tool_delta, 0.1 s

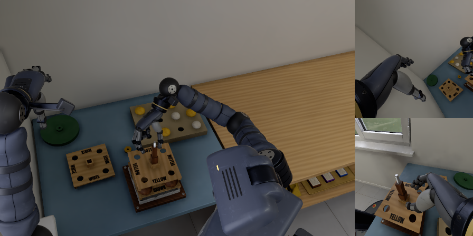R -28 1001 697, 20 81 -55, -95 1 -33, 46, tips 16 16 125, 24 78 126, 6 77 125, -10 41 64, -22 40 57. L -272 605 541, -4 94 33, 10 34 -94, 96, tips 15 12 123, 21 -106 124, 4 -106 125, -13 -107 122, -28 -104 102. Base. Camera 1199, 5 77 64, 100 -7 0

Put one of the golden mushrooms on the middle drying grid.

R500500493500500500501t500500500i500500499m500500500r500500500l500500501 L500500500
